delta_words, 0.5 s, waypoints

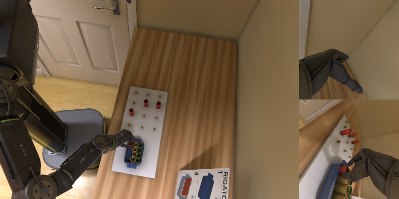R -65 1097 291, 47 86 -21, 47 -4 88, 9, tips 13 22 105, 13 51 106, 6 37 56, -8 35 50, -18 34 45. L -36 635 702, 79 34 -50, -46 -19 -87, 81, tips 13 10 103, 18 -89 104, 3 -89 105, -11 -90 102, -24 -88 86. Camera 1165, 2 91 42, 100 -2 0

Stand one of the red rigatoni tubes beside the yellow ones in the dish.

R down 1 open 3t500497500i500503500m500500500r500500499l500500500 L right 0
